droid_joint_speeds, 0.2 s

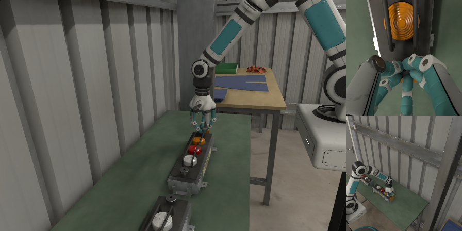R joints 11 23 118 0 39 46, 513 -83 80, 1 0 -100, 55 -84 0, 14, tips 0 -14 145, 13 -10 146, 15 8 146, -3 14 145, -16 1 145. Torso joints 692. Base. Camera 338 824 490, 29 -89 -35, -95 -30 -4

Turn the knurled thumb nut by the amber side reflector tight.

[-0.01, -0.04, 0.00, 0.00, 0.04, 0.01, 0.82, 0.000, 0.000, 0.000, -0.001, -0.003, 0.005, 0.000, 0.000, 0.000, 0.000, 0.001, 0.005, 0.000, 0.000, 0.000, 0.000, 0.000, 0.000, 0.00]
